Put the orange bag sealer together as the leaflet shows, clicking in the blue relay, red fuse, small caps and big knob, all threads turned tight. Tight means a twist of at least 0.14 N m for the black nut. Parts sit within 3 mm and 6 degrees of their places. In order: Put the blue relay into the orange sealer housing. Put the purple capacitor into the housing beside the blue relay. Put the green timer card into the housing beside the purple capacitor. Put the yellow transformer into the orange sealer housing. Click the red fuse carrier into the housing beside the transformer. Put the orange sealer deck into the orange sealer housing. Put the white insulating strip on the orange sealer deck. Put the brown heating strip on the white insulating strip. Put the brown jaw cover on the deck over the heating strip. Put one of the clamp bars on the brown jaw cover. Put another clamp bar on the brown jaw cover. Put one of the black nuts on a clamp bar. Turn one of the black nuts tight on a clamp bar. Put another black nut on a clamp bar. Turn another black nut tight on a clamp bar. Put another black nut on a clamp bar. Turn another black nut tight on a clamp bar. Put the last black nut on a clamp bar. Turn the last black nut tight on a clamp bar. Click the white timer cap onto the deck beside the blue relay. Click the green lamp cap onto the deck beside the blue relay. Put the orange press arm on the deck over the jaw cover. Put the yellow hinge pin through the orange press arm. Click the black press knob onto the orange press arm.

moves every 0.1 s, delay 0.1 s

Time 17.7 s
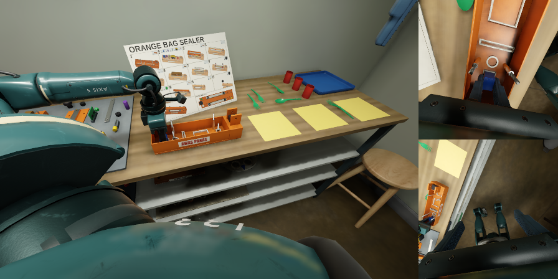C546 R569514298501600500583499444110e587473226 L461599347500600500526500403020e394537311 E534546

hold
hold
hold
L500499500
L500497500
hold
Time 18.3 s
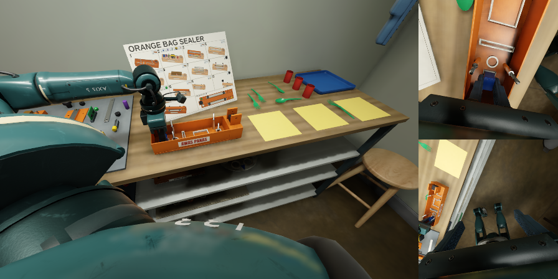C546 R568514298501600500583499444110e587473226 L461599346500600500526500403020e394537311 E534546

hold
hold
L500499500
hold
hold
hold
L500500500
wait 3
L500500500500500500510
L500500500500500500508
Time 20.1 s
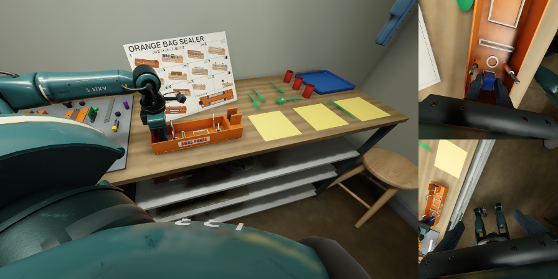C546 R569514298501600500583499444110e587473226 L461599346500600500526500403028e394537311 E534546

L499452501500499500500
L495452503500498501500
L482463514500494501500
L468477525500491500503
L457489529500490500500
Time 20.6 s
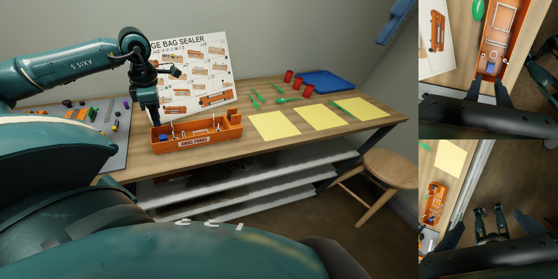C546 R568514298501600500583499444110e587473226 L457578349500600500530500404028e394535310 E534546

L454495528500490500500
L452499526500489501500
L451500525500489501500
L450500524500489501500
L451500524501489500500
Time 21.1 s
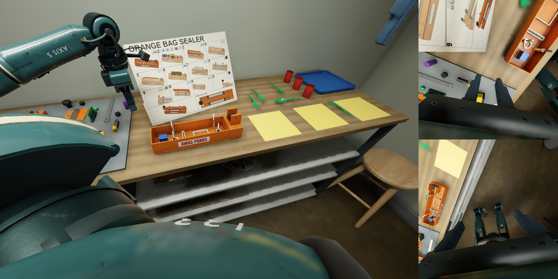C546 R568514298501600500583499444110e587473226 L433575363500600500547499412031e389534303 E534546

L452500524501488500500e499502500
L453500526501486501500e503504506
L458500532500485501500
L464500538500485501500
L480501545501488501500
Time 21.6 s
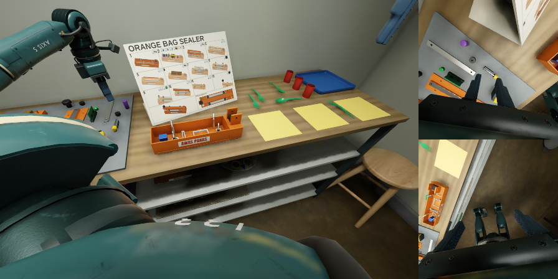C546 R568513298501600500583499444110e587473226 L408574377501600500567499426031e391534305 E534546

L496505548501492501500
L510514544
L516522534
L512526520
L505525508
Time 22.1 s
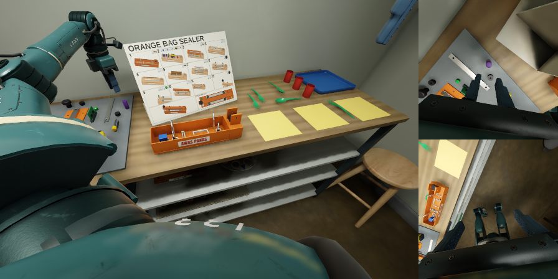C546 R568513298501600500583499444110e587472226 L406580398501600499576499435031e407537324 E534546

L501516501
hold
hold
hold
hold
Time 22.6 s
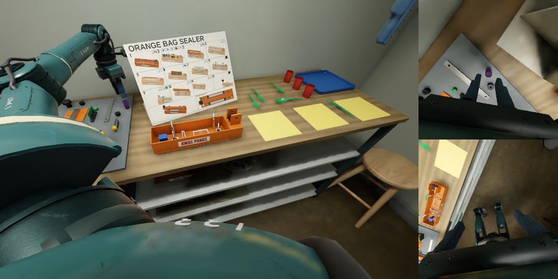C546 R569513298501600500583499444110e587472226 L407587400500600500576500435031e408539325 E534546

hold
L501509501500500499500
L501518501
L501521500
L501517500
L500513500
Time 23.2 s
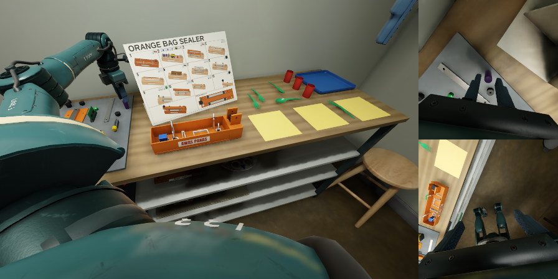C546 R568513298501600500583499444110e587473226 L408593400501600500576500435031e408540325 E534546

L500511500
L500507500
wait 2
L500499500500500500468
hold
L500500500
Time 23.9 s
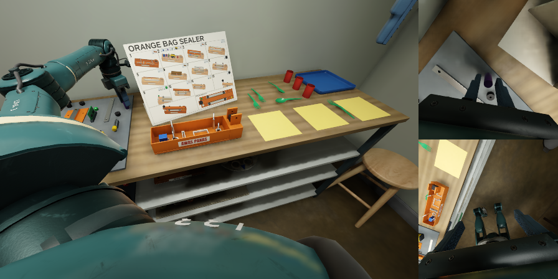C546 R568513298501600500583499444110e587473226 L407597400501600500576500435031e408542325 E534546

hold
hold
hold
hold
hold
hold
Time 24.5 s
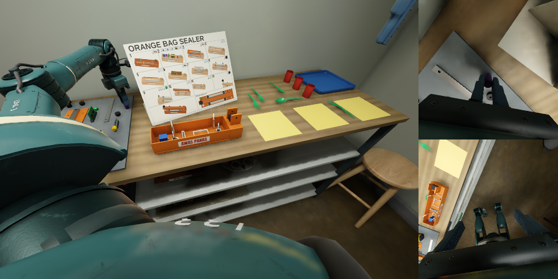C546 R568513298501600500583499444110e587473226 L407597400501600500576500435016e408542325 E534546

hold
L500484500
L500468500e499488500
L500455500
L499451497500499500500
L497458484500494500500
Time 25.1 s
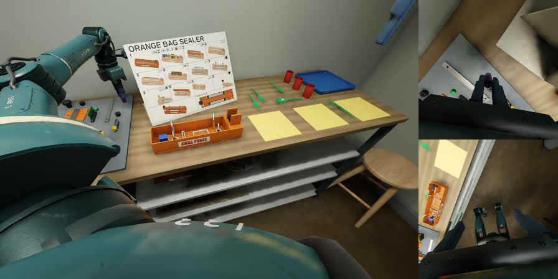C546 R568514298501600500583499444110e587473226 L407586400501600501576500435016e408538325 E534546

L495469469500488500500
L499482457500485500500
L508493452499484499500
L522499454499482499500
L533501461499482499500
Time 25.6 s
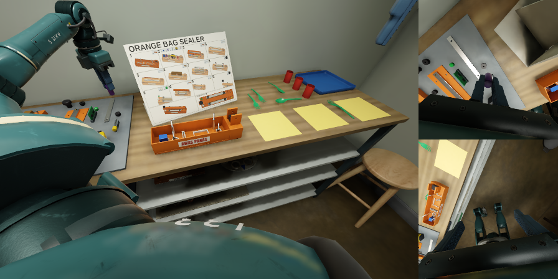C546 R569514298501600500583499444110e587473226 L408571384500600501587500451016e395535311 E534546

L543501468499483500500
L547501474499483499500
L550501478499484499500
L552501481499485499500
L552501483499486500500
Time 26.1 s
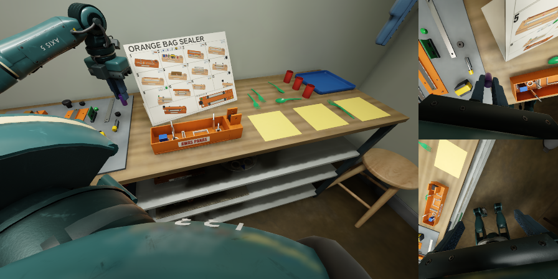C546 R568514298501600500583499444110e587473226 L429571368500600501598500480016e390534305 E534546

L552501483499485500500
L551501482500485499500
L550500480500485499500
L547501477500485499500
L542504476499485500500
